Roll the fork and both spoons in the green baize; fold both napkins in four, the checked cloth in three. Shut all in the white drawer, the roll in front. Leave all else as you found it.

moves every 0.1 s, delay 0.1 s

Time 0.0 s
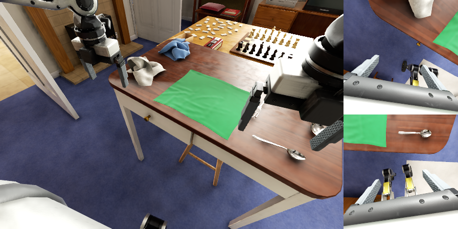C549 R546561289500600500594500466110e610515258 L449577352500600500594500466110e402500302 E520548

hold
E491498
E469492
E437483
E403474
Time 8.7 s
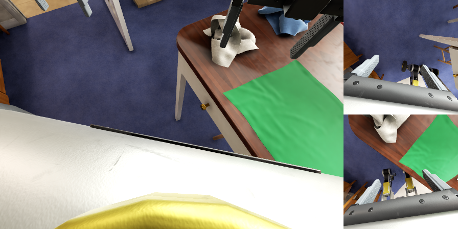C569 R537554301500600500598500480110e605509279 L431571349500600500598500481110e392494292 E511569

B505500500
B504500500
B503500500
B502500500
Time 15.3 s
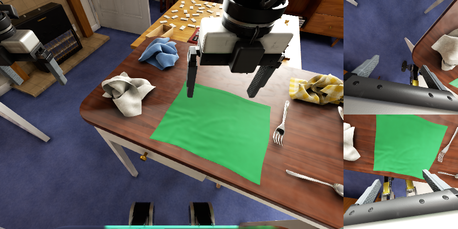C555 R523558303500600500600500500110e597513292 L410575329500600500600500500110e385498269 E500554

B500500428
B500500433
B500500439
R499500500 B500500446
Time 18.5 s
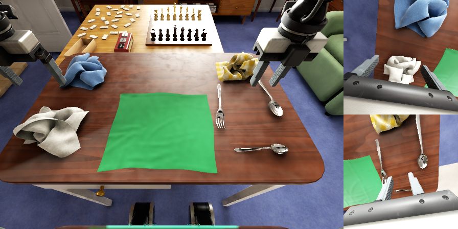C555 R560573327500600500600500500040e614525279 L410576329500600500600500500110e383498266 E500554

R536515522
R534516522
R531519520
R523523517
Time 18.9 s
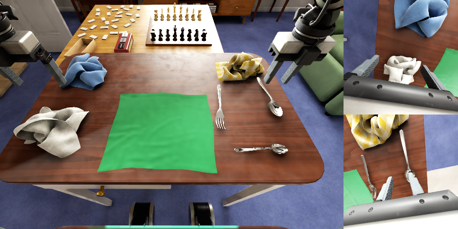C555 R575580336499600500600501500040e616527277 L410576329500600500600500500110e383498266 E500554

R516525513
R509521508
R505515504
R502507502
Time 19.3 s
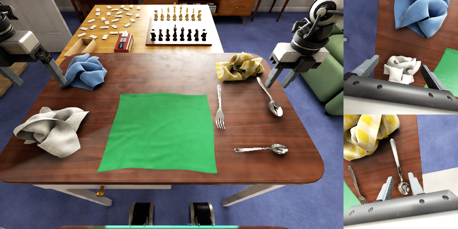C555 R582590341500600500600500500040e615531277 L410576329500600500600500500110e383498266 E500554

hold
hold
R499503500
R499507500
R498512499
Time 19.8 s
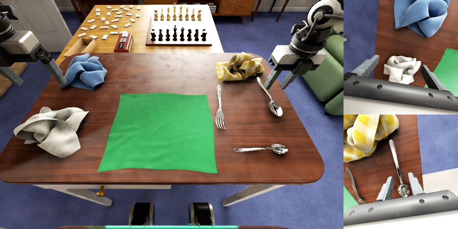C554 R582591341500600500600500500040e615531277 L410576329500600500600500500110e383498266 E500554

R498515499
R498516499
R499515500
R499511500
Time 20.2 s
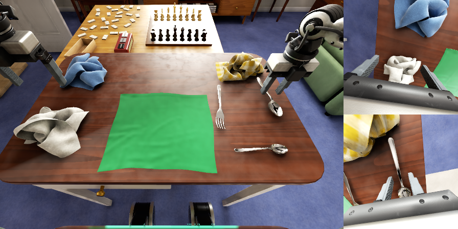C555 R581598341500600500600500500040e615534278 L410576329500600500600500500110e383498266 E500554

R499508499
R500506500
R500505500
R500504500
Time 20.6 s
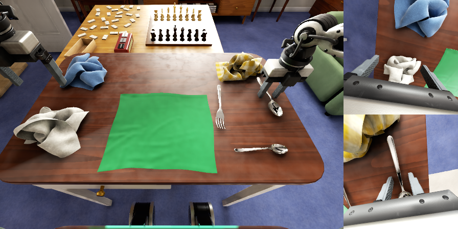C554 R581601341500600500600500500040e615535278 L410576329500600500600500500110e383498266 E500554

hold
hold
R500503500500500500460
R500501500
R500500500
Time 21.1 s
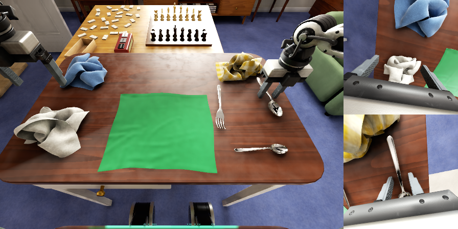C554 R581601341500600500600500500010e615535278 L410576329500600500600500500110e383498266 E500554

R501498499
hold
R500498500
hold
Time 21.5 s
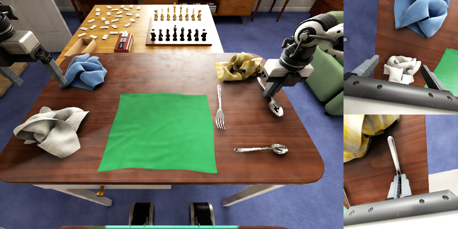C555 R581601341500600500600500500006e615535278 L410576329500600500600500500110e383498266 E500554

hold
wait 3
R499494500
R499487500500499500500
R497478499
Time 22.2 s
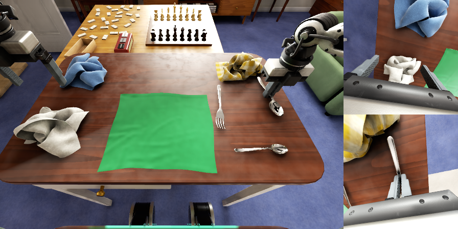C555 R581600341500600500600500500006e615534278 L410576329500600500600500500110e383498266 E500554

R493473497500497500500
R485475496500493500500
R479483495499490500500e496490507
R472491494499486500500
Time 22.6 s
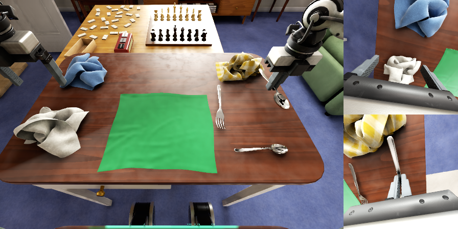C554 R577590340500600501600500506006e615531278 L410576329500600500600500500110e383498266 E500554

R467497493500483500500
R465499492500482500500
R466500492500482500500
R466500493500481500500
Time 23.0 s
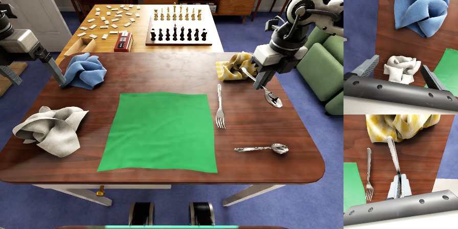C555 R564587337500600500596500529006e611529282 L410575329500600500600500500110e383498266 E500554

R465501493500481500500
R465500492500482501500
R466500492500482501500
R466500492500482500500
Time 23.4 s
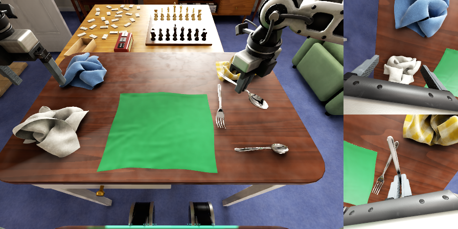C555 R547587333500600500582500557006e604529290 L410575329500600500600500500110e383498266 E500554

R465500492500482500500
R465500493500482500500
R466500493500482500500
R466500492500481500500
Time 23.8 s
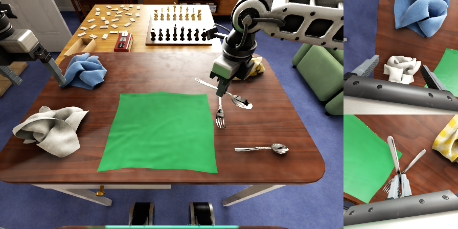C555 R532587330500600500563500577006e595530297 L410575329500600500600500500110e383498266 E500554

R465500492500481500500
R467500493500483500500
R477499496500489500500
R491499498500495501500
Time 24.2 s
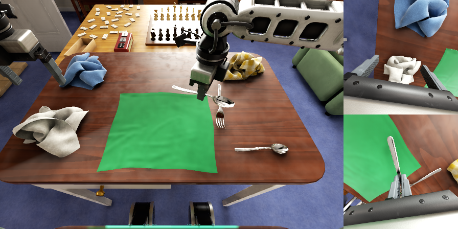C555 R519587327500600500543499590006e587530301 L410575329500600500600500500110e383498266 E500554

hold
hold
hold
R500495499500501499500
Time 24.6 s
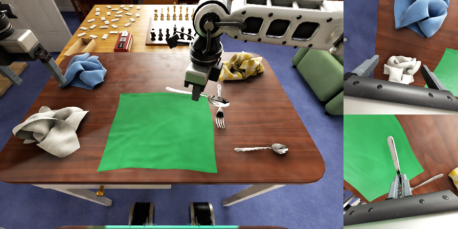C555 R517587326499600500539500592006e585530302 L410575329500600500600500500110e383498266 E500554

R499488498500503499500
R498479498500504500500
R499474497499505500500
R499477497499505499500
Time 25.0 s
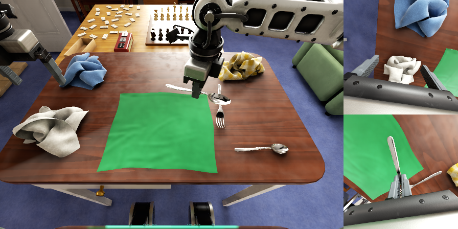C555 R516580325500600500543500590006e585526302 L410575329500600500600500500110e383498266 E500554

R499484498500503499500
R499492499
hold
hold
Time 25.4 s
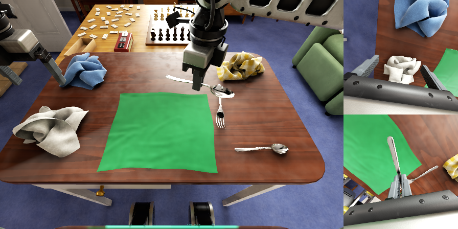C555 R516575325501600500546500589006e584524302 L410575329500600500600500500110e383498266 E500554

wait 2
R499500499500501500500
R497500498
R495500497500502499500
R493500496501503498500e492495503
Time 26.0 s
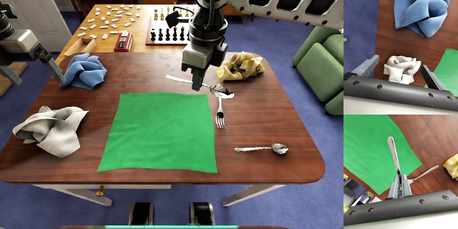C555 R515575324501600500547500588006e583524303 L410575329500600500600500500110e383498266 E500554

R491500494501504497500e488491504
R488500492501505497500e487490504
R487499491501506497500e485489504
R485498490501507496500e482486504
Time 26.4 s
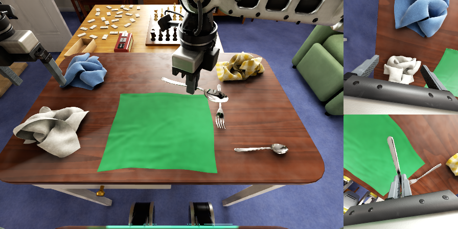C555 R511575321505600501553496585006e577520305 L410575329500600500600500500110e383498266 E500554

R483497489501508496500e478484504
R482496488501509495500e476483503
R482494488501510494500e472482502
R481492487501512494500e470479500
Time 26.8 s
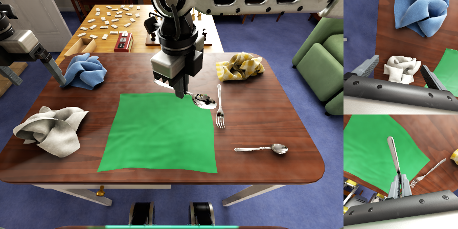C555 R504573316512599502563491577006e566513306 L410575329500600500600500500110e383498266 E500554

R480490486500514493500e467478498
R480488486500516492500e464478496
R479486486500518492500e462478493
R479484486499521491500e461479490
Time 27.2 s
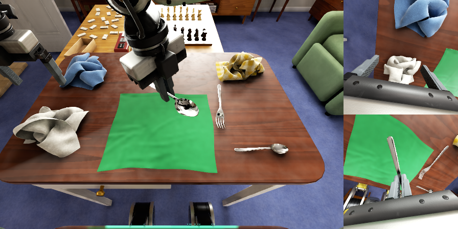C555 R496570311522598499575484564006e555506305 L410575329500600500600500500110e383498266 E500554

R479482486498524490500e460481487
R480480487497526490500e463486487
R481479489497528491500e468491488
R482479490496529492500e473494489
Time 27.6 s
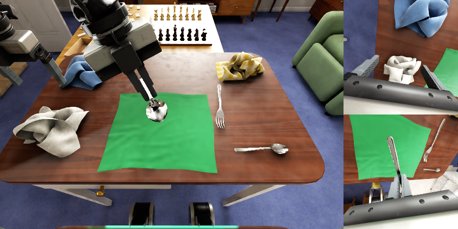C555 R487562305534593487590472535006e538498300 L410575329500600500600500500110e383498266 E500554

R483479491494532492500e476498491
R482478493492537492500e481503494
R481476495490541493500e488506498
R481476496489544494500e497505501
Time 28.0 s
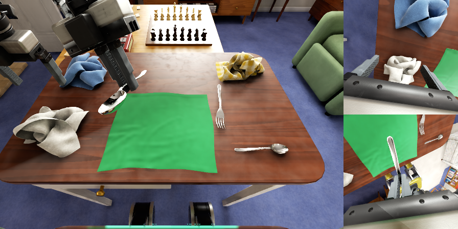C554 R479552301533587462592462492006e528497296 L410575329500600500600500500110e383498266 E500554

R482477499489545496500e508502504
R482478503489545498500e519497505
R482479506488547501500e531491507
R482479509488548503500e541486505
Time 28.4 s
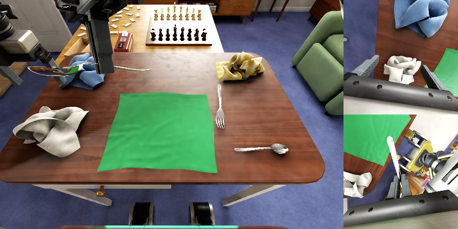C555 R470541301497575434562450439006e534496298 L410575329500600500600500500110e383498266 E500554

R484480512489546504500e544482501
R486482514490542505500e541481496
R489485516492538506500e537480492
R491487517493535507500e533479488
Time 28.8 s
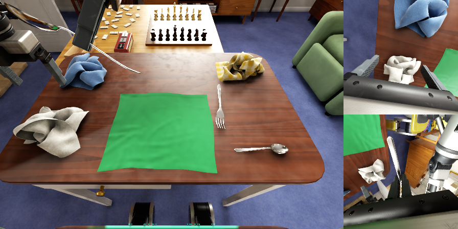C554 R464534306454564439522441422006e547490298 L410575329500600500600500500110e383498266 E500554

R492487519494533508500e528479486
R493489521495532509500e524480484
R495491523497531510500e520482483
R498493526498530510500e517486485
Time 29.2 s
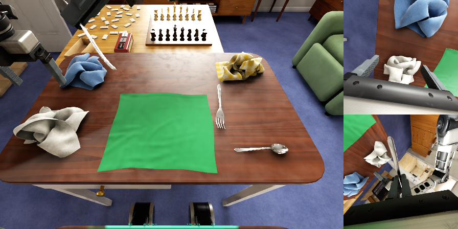C555 R460528315419550469487433427006e561480290 L410575329500600500600500500110e383498266 E500554

R500495527498528510500e517493491
R501497526499525509500e519503499
R502500524500522509500e521513507
R503502521501519508500e523523513
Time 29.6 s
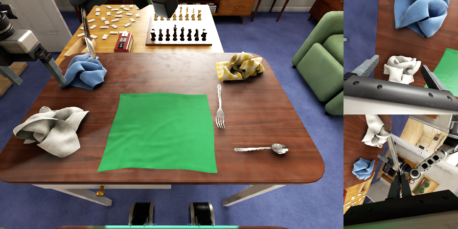C554 R460526326407537504469429437006e569480289 L410575329500600500600500500110e383498266 E500554

R503504517501515506500e524531517
R504504515501512505500
R504504513501510505500
R503504511502509504500
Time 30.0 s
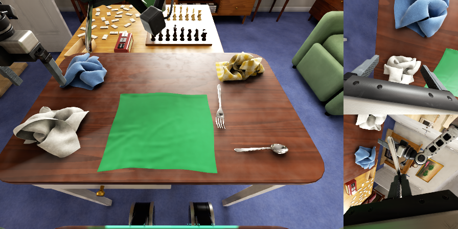C555 R461528333407529522463426443006e576491295 L410575329500600500600500500110e383498266 E500554

R504504510502508504500
R504504509501507504500
R503505508501506503500
R503504508501506503500
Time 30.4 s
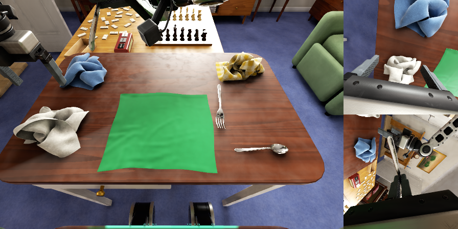C555 R463530338409523535460425447006e582510301 L410575329500600500600500500110e383498266 E500554

R504505507501506503500
R504505506501505503500
R504505506501505502500e501526503
R503505506501505502500e501522502
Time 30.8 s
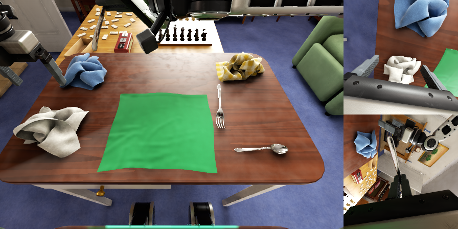C555 R464532340411519542459424449006e583518302 L410575329500600500600500500110e383498266 E500554

R503505505501504502500e501519501
R503504504502504502500
R503504503501503501500
R502503503501503501500
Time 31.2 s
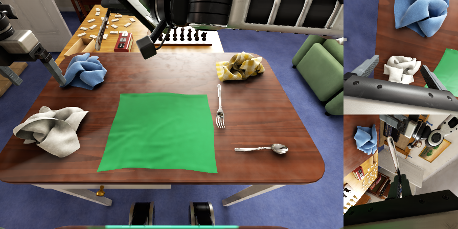C555 R466534343414516549458424450006e584527303 L410575329500600500600500500110e383498266 E500554

R502503502501502501500
R501502501500501501500
R501501501500501501500
hold
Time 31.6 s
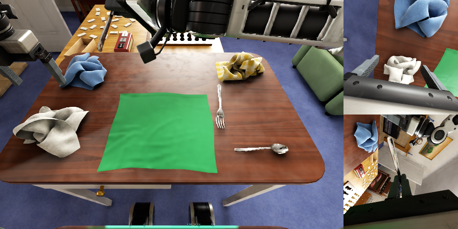C555 R467535344415514551457424451006e584530302 L410575329500600500600500500110e383498266 E500554

hold
hold
R501501499498501499500
R502504499496503499500
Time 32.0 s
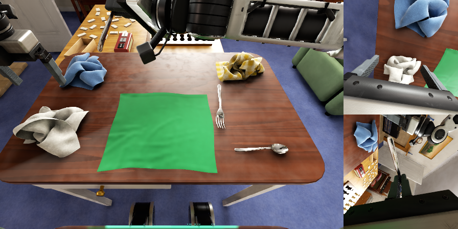C555 R467535344416514552457424451006e584531303 L410575329500600500600500500110e383498266 E500554

R504508498493506499500
R505512497490509499500
R507514496488511498500
R507515496487512497500
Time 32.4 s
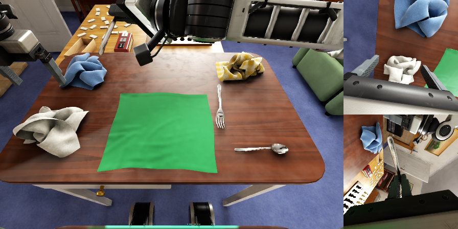C555 R468538343421521557452420463006e583531303 L410575329500600500600500500110e383498266 E500554

R508515496487512497500
R508515495487511498500
R508516495487511498500
R507516495487512497500
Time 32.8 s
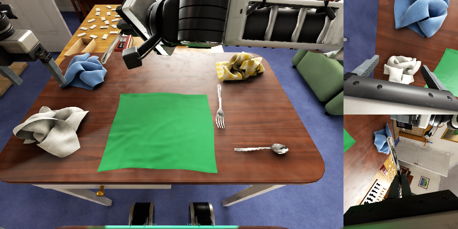C555 R472545341432535564445417488006e581531304 L410575329500600500600500500110e383498266 E500554

R507516494487512497500
R508516494487512498500
R508516494486512498500
R508515494486512498500
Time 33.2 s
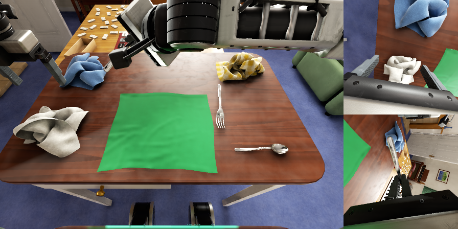C555 R476553338447553567443420518006e576531306 L410575329500600500600500500110e383498266 E500554

R508515494487512498500
R508516493487512498500
R508516493487512497500
R507515493487511497500
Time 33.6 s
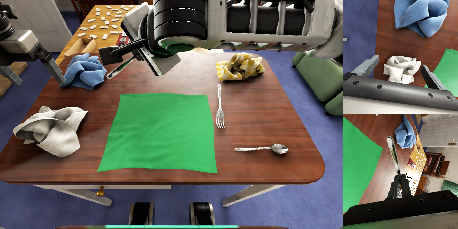C555 R479560335461567563446428544006e571531307 L410575329500600500600500500110e383498266 E500554

R507515493486511498500
R508515493486512498500
R508515492487512497500
R507515492487512497500
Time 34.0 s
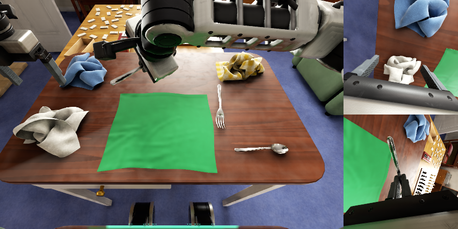C555 R482566332474581553453441566006e567533307 L410575329500600500600500500110e383498266 E500554

R507515492487512498500
R508515492487511498500
R508515491487511498500
R507514491486512498500
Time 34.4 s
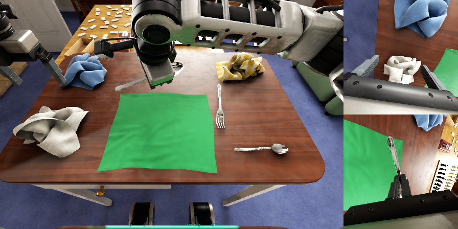C555 R486573329485591540465458583006e565536307 L410575329500600500600500500110e383498266 E500554

R507514491486512498500
R507515491487512497500
R507514491487512497500
R507514491487511498500
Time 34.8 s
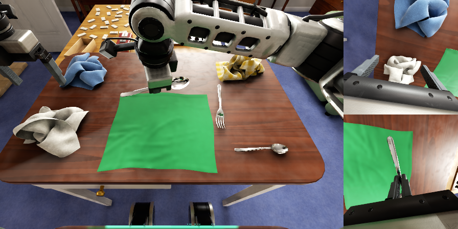C555 R489579325494597522480477595006e562539307 L410575329500600500600500500110e383498266 E500554

R506514492487511498500
R506515492488510498500
R504519493491508499500
R503523496494506499500
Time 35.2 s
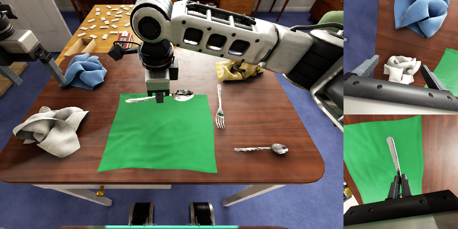C555 R491585322499600506494494600006e562543307 L410575329500600500600500500110e383498266 E500554

R502525498496503499500
R501524499
R500520500
R500514500
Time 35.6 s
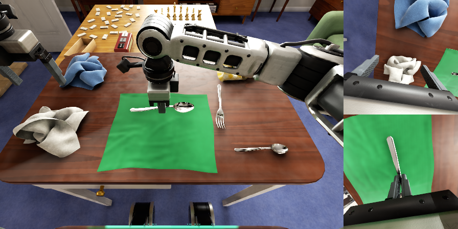C555 R492596320500600500499500600006e562549305 L410575329500600500600500500110e383498266 E500554

R500508500e501500500
R500505500
hold
hold
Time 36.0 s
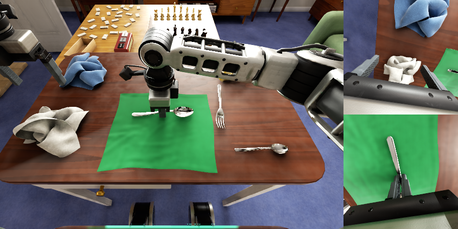C555 R492600320500600500499500600006e562549305 L410575329500600500600500500110e383498266 E500554

hold
R500500500500500500524
hold
hold
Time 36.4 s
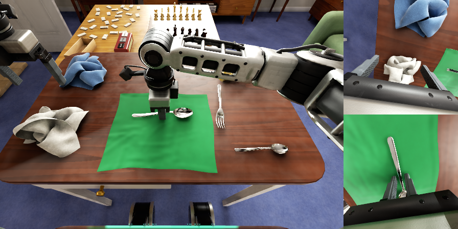C555 R492600320500600500499500600030e562550305 L410575329500600500600500500110e383498266 E500554

hold
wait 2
R500494500
R500486500
R502478501500499500500
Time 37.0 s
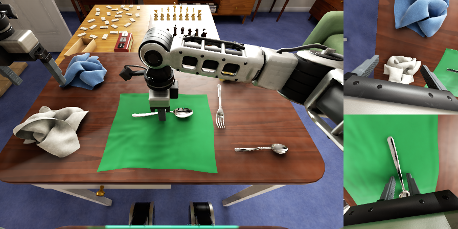C555 R492598320500600500499500600030e562548305 L410575329500600500600500500110e383498266 E500554

R504474501500497500500
R509478502500492500500
R514485503500488500500
R517493503500485500500
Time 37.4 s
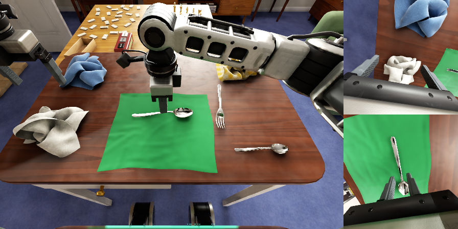C554 R494589321500600500493500600030e564545306 L410575329500600500600500500110e383498266 E500554

R519497504500483500500
R520500504500482500500
R520500504500482500500
R520500504500482500500
